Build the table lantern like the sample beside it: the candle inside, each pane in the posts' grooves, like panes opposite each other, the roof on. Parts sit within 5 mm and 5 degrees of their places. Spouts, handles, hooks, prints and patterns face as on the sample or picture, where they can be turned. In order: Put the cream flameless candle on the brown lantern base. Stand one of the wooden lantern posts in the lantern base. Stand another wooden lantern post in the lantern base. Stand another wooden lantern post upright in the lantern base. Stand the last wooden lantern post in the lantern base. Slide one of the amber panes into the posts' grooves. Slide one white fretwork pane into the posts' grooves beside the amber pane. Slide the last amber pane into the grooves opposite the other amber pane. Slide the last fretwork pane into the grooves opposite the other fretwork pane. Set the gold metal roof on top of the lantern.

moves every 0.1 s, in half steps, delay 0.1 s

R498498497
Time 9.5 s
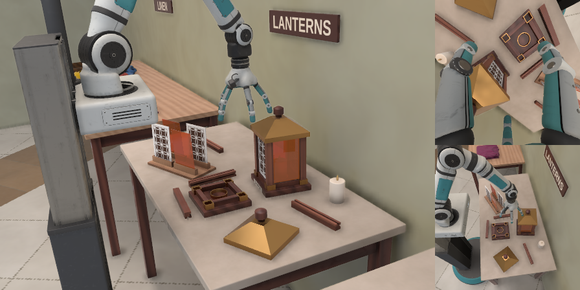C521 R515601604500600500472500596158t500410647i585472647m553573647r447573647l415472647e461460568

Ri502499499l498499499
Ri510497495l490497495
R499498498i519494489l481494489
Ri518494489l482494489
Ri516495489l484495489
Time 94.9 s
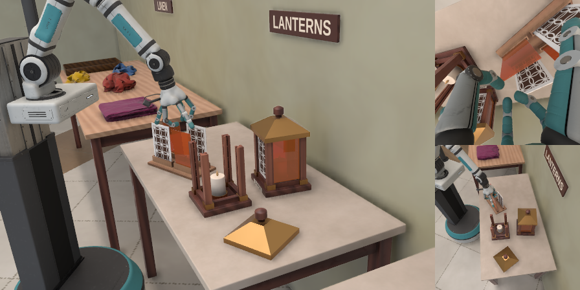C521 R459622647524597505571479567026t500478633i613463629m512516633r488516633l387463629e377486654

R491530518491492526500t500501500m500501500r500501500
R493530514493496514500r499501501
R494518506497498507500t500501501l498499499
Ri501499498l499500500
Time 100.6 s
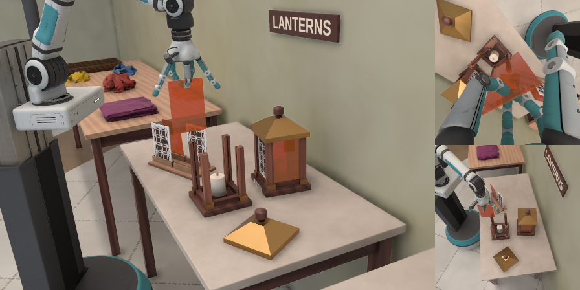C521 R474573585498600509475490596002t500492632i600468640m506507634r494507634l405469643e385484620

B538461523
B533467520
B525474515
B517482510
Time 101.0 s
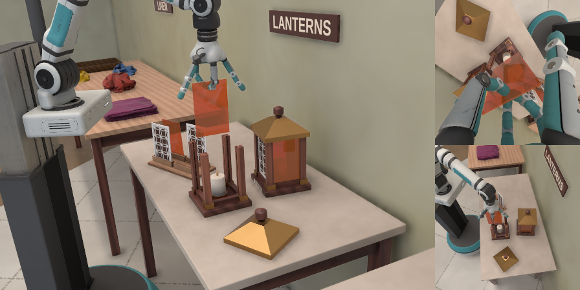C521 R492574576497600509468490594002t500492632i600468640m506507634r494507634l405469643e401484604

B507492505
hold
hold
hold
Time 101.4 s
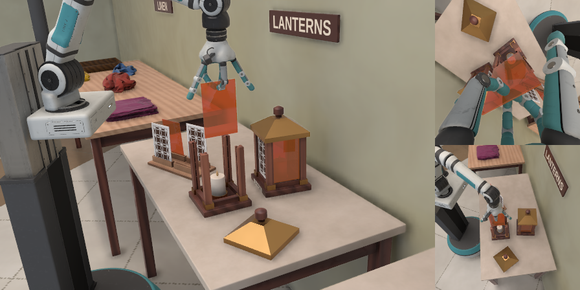C521 R496573574497600509466490594002t500492632i600468640m506507634r494507634l405469643e404484600

hold
hold
Rt500512491r510486484
hold
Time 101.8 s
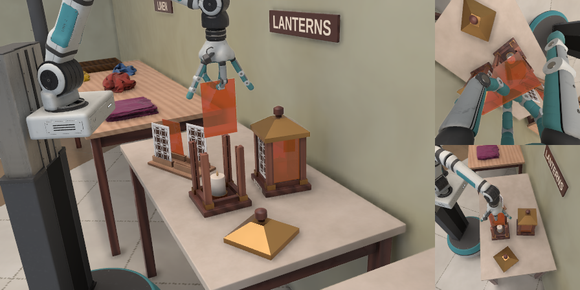C521 R496573574497600509466490594002t500492632i600468640m506507634r494507634l405469643e405484600

hold
hold
R496516505
R495534511
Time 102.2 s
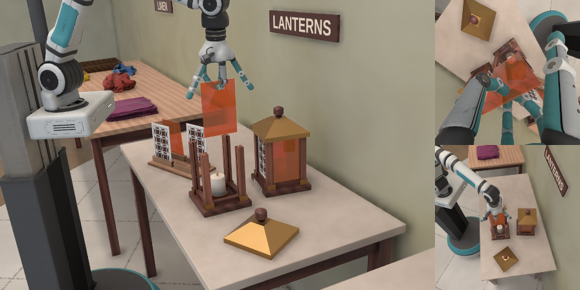C521 R496574574497600509466490594002t500492632i600468640m506507634r495507634l405469643e405484600

R495540511
R496536508500498500500
R494530506
R495524503
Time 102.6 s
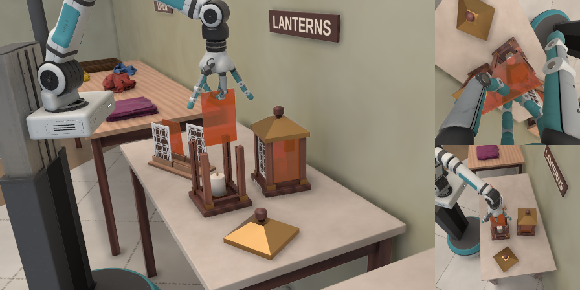C521 R496582576497600509466490593002t500492633i600468640m506507634r495507634l405469643e406485600

R497512502
hold
R497498499
Rt500511491r511485483
R499498498
R506500501498500504500
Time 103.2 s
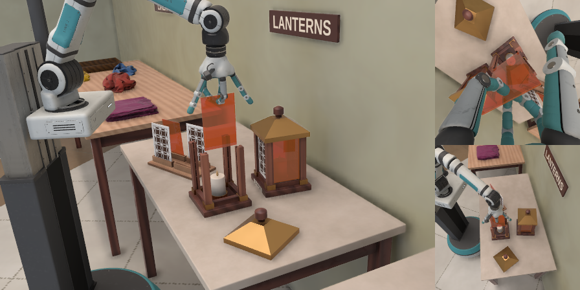C521 R495585577497600509466490593002t500492632i600468640m506507634r495507634l405469643e407485600

R511502505496498508500
R508504504496498505500
R501504502
R496502498
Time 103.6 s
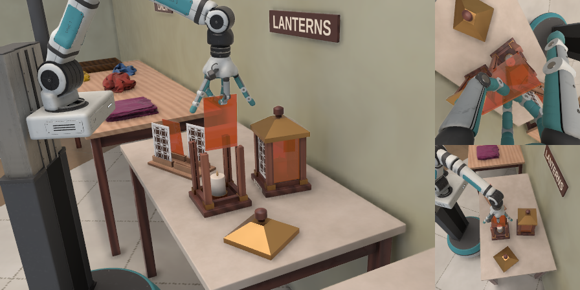C521 R497586578493600507465491593001t500492632i600468640m506507634r495507633l405469643e410487600

R499504498
hold
R500500500
R496500498501500497500
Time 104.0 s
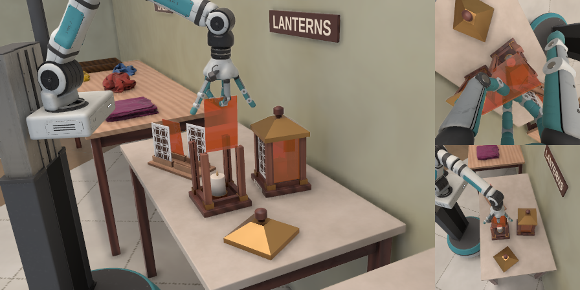C521 R497587577493600507465491593001t500492632i600468640m506507634r495507633l405469643e411487600

R491500497503500493500
R488500496503500493500
R488502496501500494500
hold
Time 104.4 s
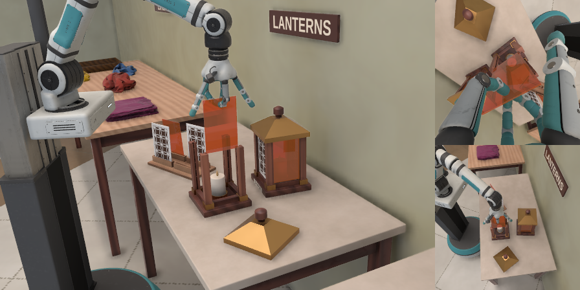C521 R497588577496600508465491593001t500492632i600468640m506507634r495507633l405469643e409486600

R497498499502500499500
hold
R497498499
R497500499
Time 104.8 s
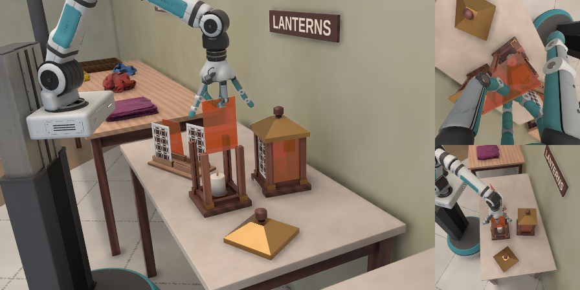C521 R496588577498600509465491593001t500492633i600468640m506507634r495507633l405469643e408486600

R497508499
R497518499
R497522499
R497524499
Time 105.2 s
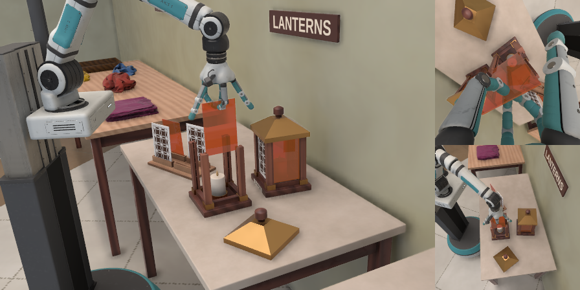C521 R496590577498600509465491593001t500492633i600468640m506507634r495507633l405469643e409486600

R497534499t500511492r511485482
R497544499
R497554499
R497562499
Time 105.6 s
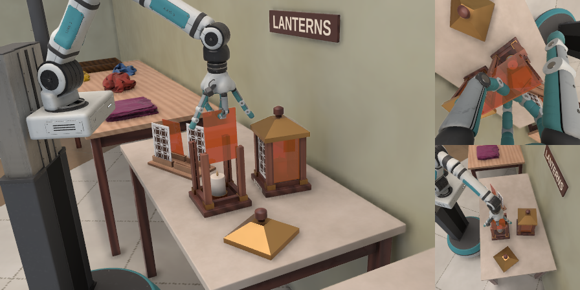C521 R496598577497600509465491593001t500492633i600468640m506507634r495507633l405469643e411488599

R497568499
R497568499
R497568499
R497564499
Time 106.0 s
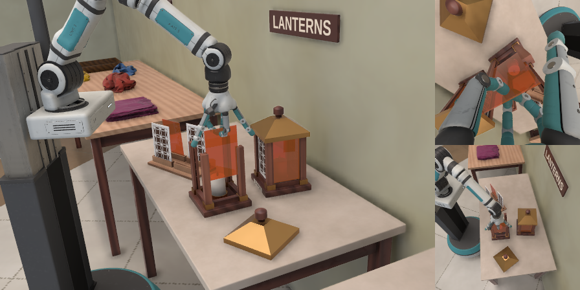C521 R496613577497600509465491593001t500492634i600468640m506507633r495507633l405469643e417492597

R497552499
R497540499501502497500
R497530499
R497522499500500500500
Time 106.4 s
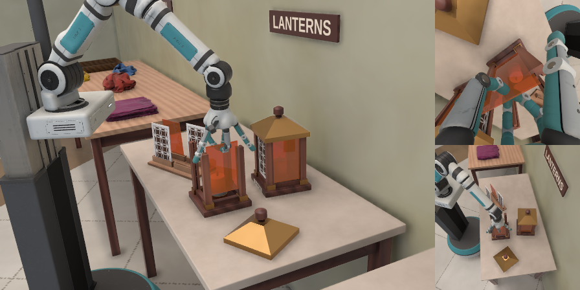C521 R496624577498600509465491593001t500492634i600468640m506507633r495507633l405469643e423497595

R498520501
R500518500
R499510498
Rt500512490r509486484
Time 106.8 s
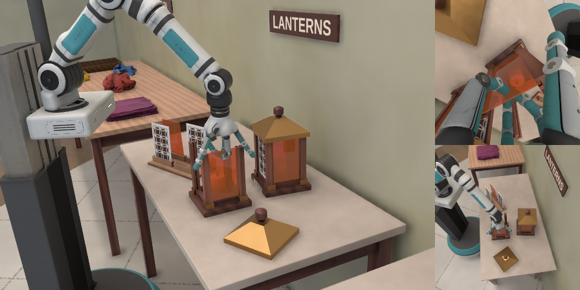C521 R496631577498600509465491593001t500492633i600468640m506507633r495507633l405469643e425499594

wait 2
R497500499t500506495m495494494r505492492l497499498
R497498499t500500501m500499500r500499500l499500500
Rt500499500m500501500r500501500
Rm500501500r500501500
Rt500499499m500501499r500501499
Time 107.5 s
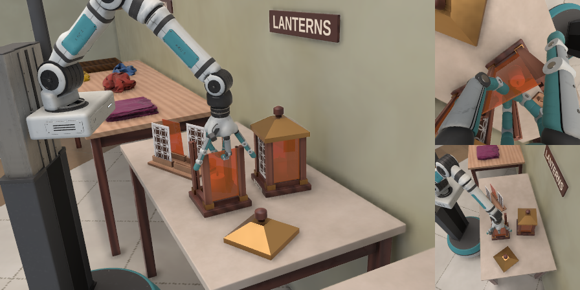C521 R496631577498600509465491593003t500491634i600468640m507507634r494507633l405469643e425500594

Rt500498499i501500499m500501499r500501499
Rt500495499i503499498m502504499r498504499l496499497
Rt500492500i508497494m503506500r496506500l490497493
Rt500492500i508497493m503507500r496507500l487496491
Rt500495500i508497493l488496490
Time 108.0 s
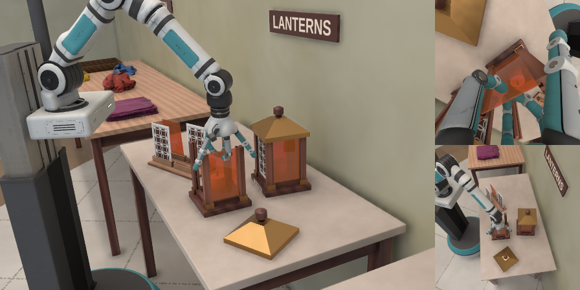C521 R496631577498600509465491593012t500485633i603467638m509511633r492511632l402468641e425500594

Ri507498494l494498495
R497496499i507498493r499501500l493498494
R497484499t500499500i504499497m501501500r499501500l493498494
R497468502i503499497l496499496
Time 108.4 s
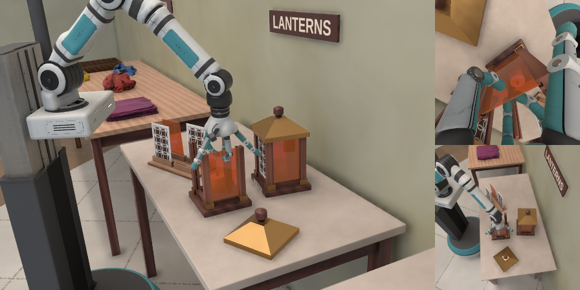C521 R496631577498600509465491593022t500481633i610464632m511515633r489515633l392465634e425499594

R494452506500502500500i503499497l498499498
R488444515500508500500
R471456543499516498500
R456474571497524499500
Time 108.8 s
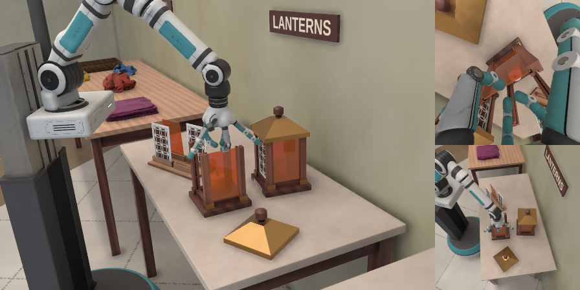C521 R495623578498600509467491594024t500480633i612464630m512516633r489516633l388463629e420494597

R446488584497528499500
R445498587498528501500
R444502588498526501500
R445504587500526500500
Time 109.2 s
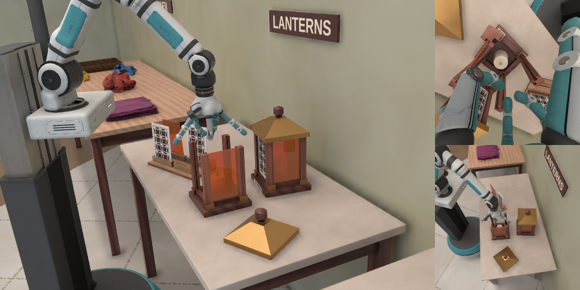C521 R484618596500600507487493599024t500480633i613463629m512516633r488516633l387463629e411486605

R445504587500528500500
R442504587498528501500
R442504587498528501500
R444506586500528500500
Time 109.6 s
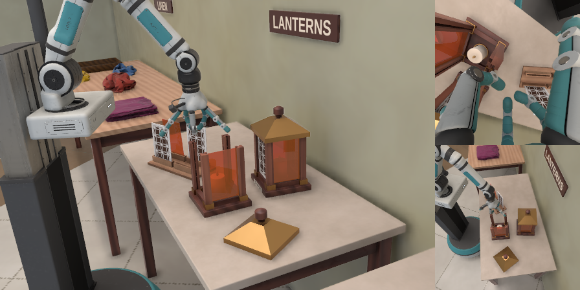C521 R472620615502600505508495600024t500480633i613463629m512516633r488516633l387463629e403482613

R444506586500528500500
R444506586499528503500
R444506586499528503500
R444506586498528501500
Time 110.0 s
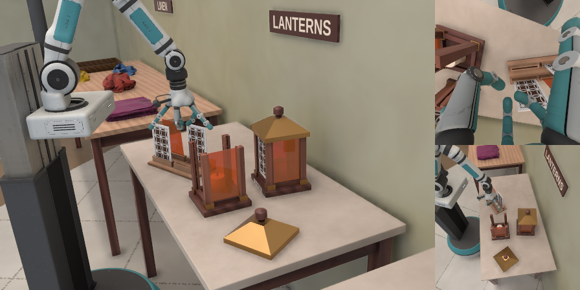C521 R462621632502600503526496596024t500480633i613463629m512516633r488516633l387463629e396479620

R444506586500528500500
R444508586501528502500
R446508584499528503500
R446508584499528503500
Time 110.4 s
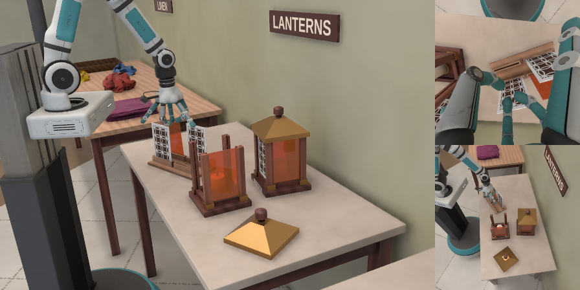C521 R449623654502600501548498588024t500480633i613463629m512516633r488516633l387463629e392479627

R444506586501528502500
R446508582501526502500
R459522561501520502500
R475532538502512503500
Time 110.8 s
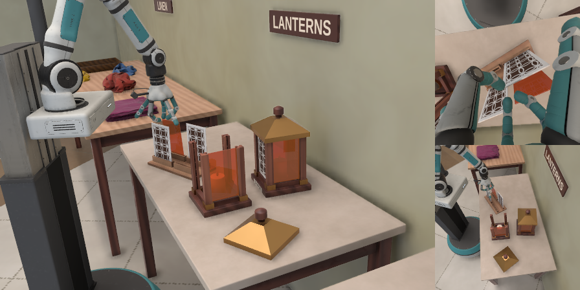C521 R438625671502600499563500577024t500480633i613463629m512516633r488516633l387463629e390480635

R488522518
hold
R499498498500500500500
hold
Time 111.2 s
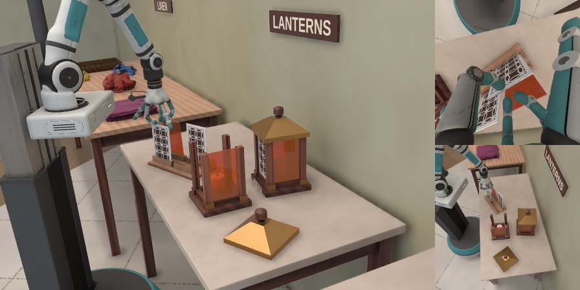C521 R433630678500600500569500572024t500480633i613463629m512516633r488516633l387463629e393482639

R499500498
R499502498t500502500m499498500r501499500
R499518498t500505500m497495500r503496500
R499534498t500505500
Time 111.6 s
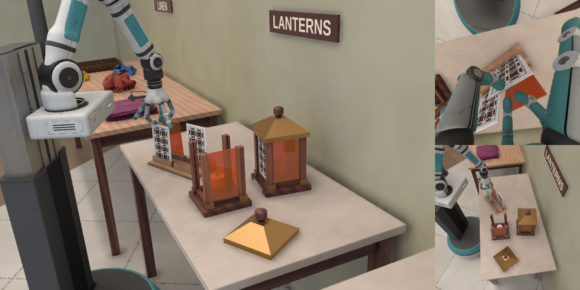C521 R433630678500600499569500572024t500480633i613463629m512516633r489516633l387463629e393482640

R500536500t500505500m496495499r503496500
R500528500502500499500t500505500m496495499r503496500
R499514498t500505500r503496500
R498502497t500505500m497496500r503496500
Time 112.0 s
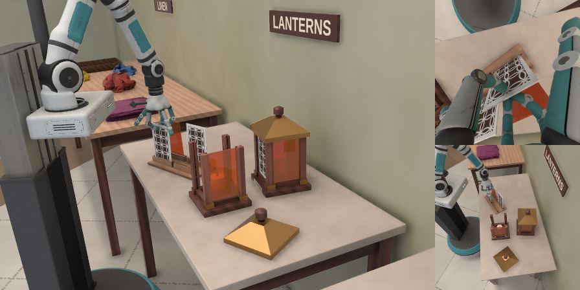C521 R434637679500600500569500572011t500486633i613463629m508510633r492512633l387463629e398485644

Rt500505500m497496500r503495500
Rt500505500m496495501r504495500
Rt500500499m499500499r505494501
Rt500504496i499500501m497497496r503497496
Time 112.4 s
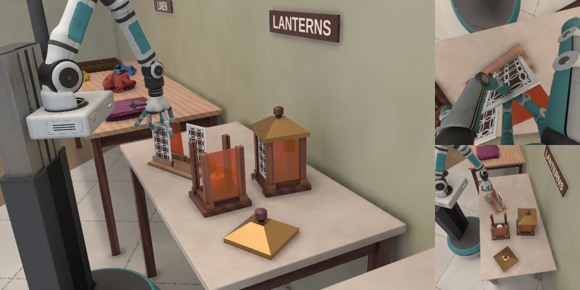C521 R434638678500600500569500572004t500491634i613463629m506507634r493508634l387463629e398486644

Rt500509491i495502504m494493491r506493490l503501503
Rt500514488i494502505m490489488r508490486l506502505
Rt500514488i494502505m490488488r509489487l507503506
Ri494502505l506502505
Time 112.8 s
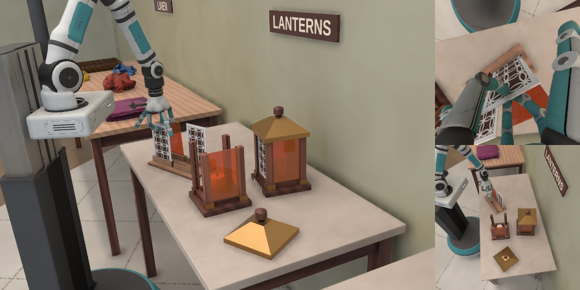C521 R434638678500600500569500572002t500492632i609465632m506507633r494507634l390464632e398486645

Ri494502505l506502505
R501498497i494502504l506502505
Ri494502504r509488487l506502504
Ri494502504
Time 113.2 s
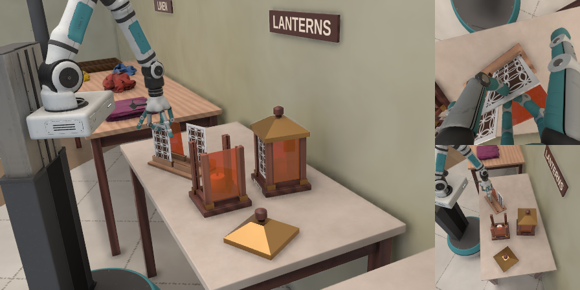C521 R434638678500600500569500572002t500492632i602467638m506507633r494507634l397467638e398486644

Ri493502504
Ri493502504l504501502
R498488497i494502503l505502503
R498470497t500513489i494502503m491487487l506502503
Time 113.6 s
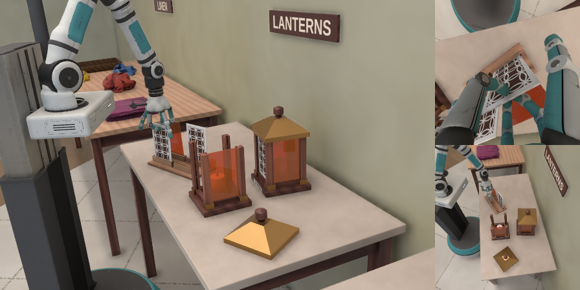C521 R434638678500600500569500572002t500492632i595469642m506507633r494507634l402468641e398486644

R500448493
R504430485r509488486l504501502
R514422467500502500500l504501502
R528428441500506500500
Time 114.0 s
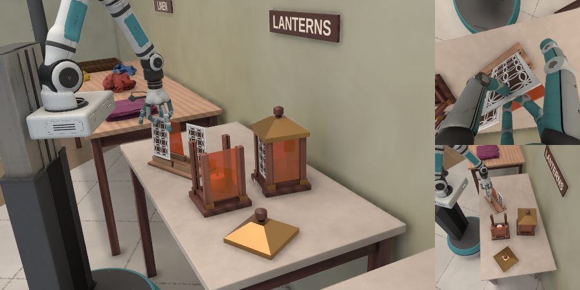C521 R434628677501600500569500572002t500492632i589471645m506507633r494507634l408470644e391481638

R536436421500510500500
R539440414502514499500
R539442414501514497500
R540442413501512497500
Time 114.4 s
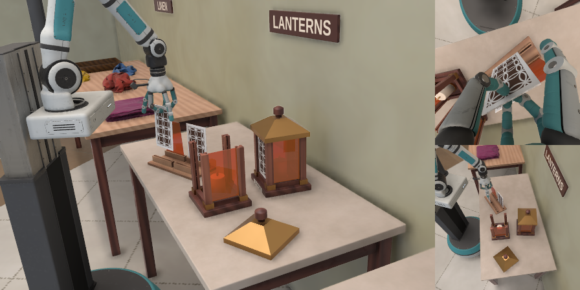C521 R440615664501600501573499568002t500492632i589471645m506507633r494507634l411471645e382476624

R539442411501512497500
R539442411499514498500
R540442413499514498500
R540442413501512497500
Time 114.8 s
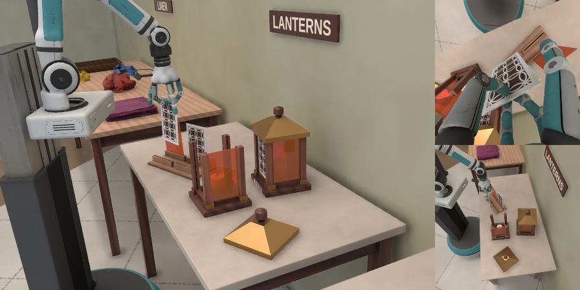C521 R450601643503600503580496560002t500492632i589471645m506507633r494507634l411471645e373474616

R540442413501512497500
R539444411499514498500
R541446410499514498500
R541446410501512497500
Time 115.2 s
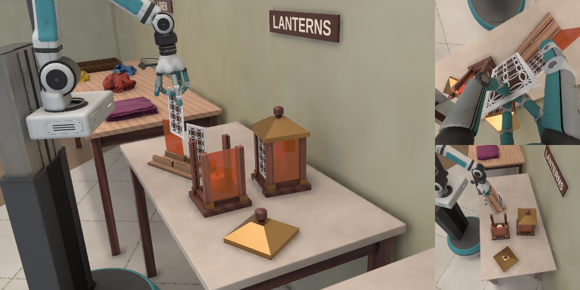C521 R459588624504600503586495551002t500492632i589471645m506507633r494507634l411471645e369474614

R543450409501512497500t500512490
R543456406498514497500
R542470405498514497500
R542488405501512497500
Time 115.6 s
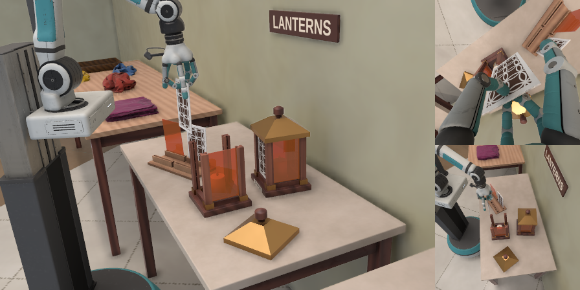C521 R467578607506600504589493544002t500492632i589471645m506507633r494507634l411471645e371474613

R538512417501512497500
R525532440499510498500
R512538468499506498500
R504536488t500512491m492486486r510488485
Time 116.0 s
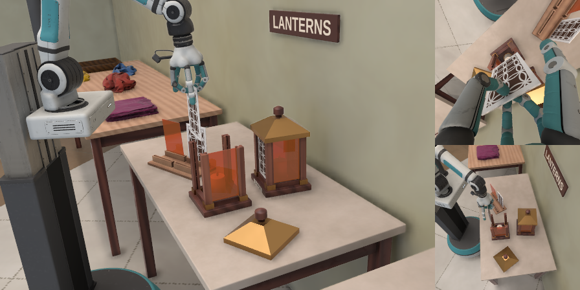C521 R476579587508600504593492535002t500492632i589471645m506507633r494507634l411471645e381475609

R499524498
R497510499
hold
hold
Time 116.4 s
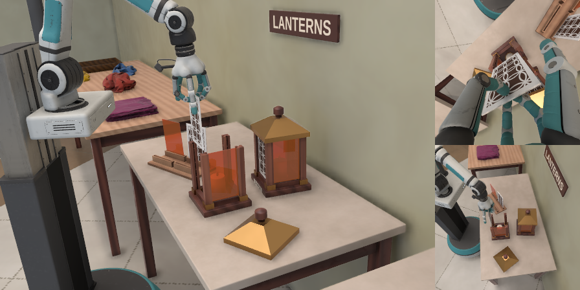C521 R477585586508600503594491534002t500492632i589471645m506507633r494507634l411471645e384476608

R497498499
hold
hold
R497498499
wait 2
R494502506496502498500
R493504512492502496500
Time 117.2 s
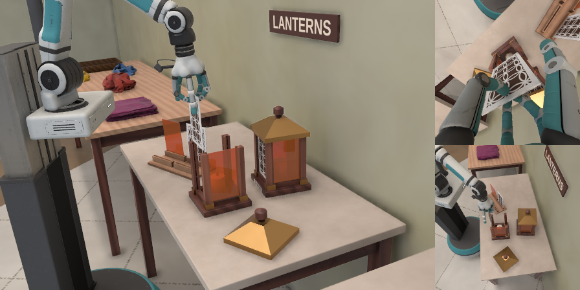C521 R477585586508600503594491534002t500492632i589471645m506507633r494507634l411471645e384476608

R494504509493500497500
R497504502
R497506499
R497506499
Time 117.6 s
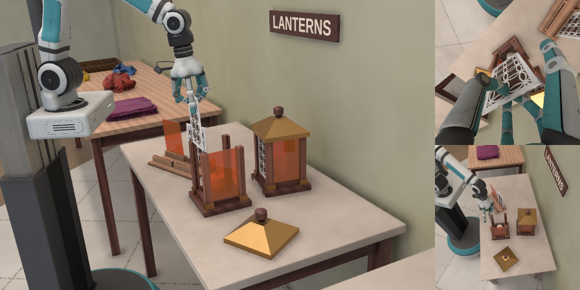C521 R476587588510599499594491534002t500492632i589471645m506507633r494507634l411471645e383475610

hold
R497500499501500502500
R498500494504500502500t500511492m492485485r510487484
R501502490506500501500
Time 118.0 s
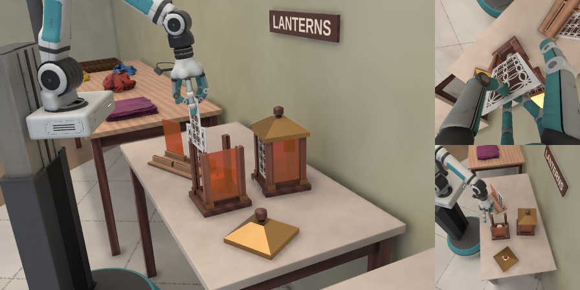C521 R476587588509600500594491534002t500492632i589471645m506507633r494507634l411471645e383476609

R502502489506500501500
R501502490506500501500t500512491m492486486r509489488
R500500493
hold
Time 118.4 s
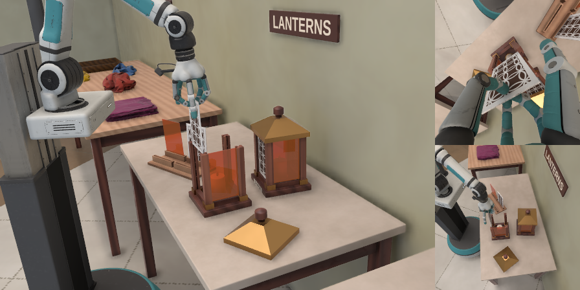C521 R477588586508600504594491533001t500491634i589471645m506506632r495506633l411471645e386476608

hold
Rt500514489m492487488
R497500499
R497510499
R497520499
